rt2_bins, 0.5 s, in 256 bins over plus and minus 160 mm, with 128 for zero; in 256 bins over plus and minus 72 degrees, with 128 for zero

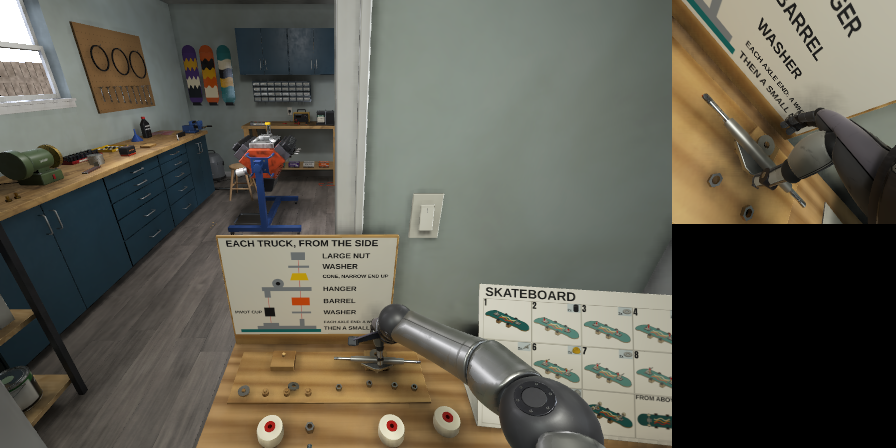R 697 -105 68, 0 1 -100, 100 0 0, 72, tips 13 -3 105, 20 81 105, 5 81 106, -8 34 56. Base. Head 0 25. Camera 144 -1 674, 90 0 -43, 0 -100 0

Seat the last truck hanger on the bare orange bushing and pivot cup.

0 127 128 128 128 128 128 28 128 128 128 128 128 128 128 128 128 128 128 128 128 128 128 128 128
